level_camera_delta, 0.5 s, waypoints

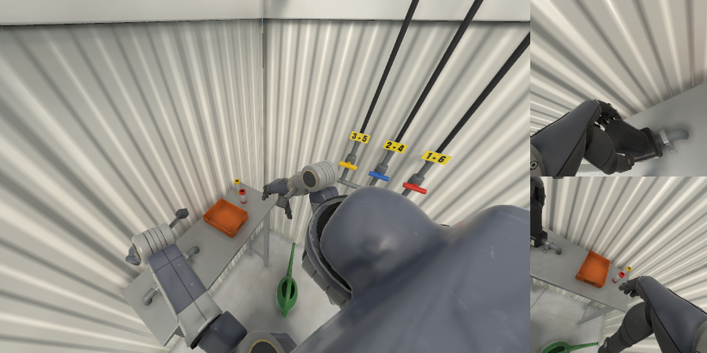R 40 494 385, 0 100 0, -70 0 71, 96, tips 15 -12 123, 21 106 124, 4 106 125, -13 107 122, -28 104 102. L -340 574 244, 0 100 0, 93 0 -38, 63, tips 15 -8 124, 21 -85 125, 4 -85 126, -13 -86 121, -27 -85 109. Base. Camera 722, 0 68 74, 100 0 0

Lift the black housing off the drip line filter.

R500500500500500500500 L500500500499612500499t500500500i500500500m500500500r500500501l500498500 B500500500
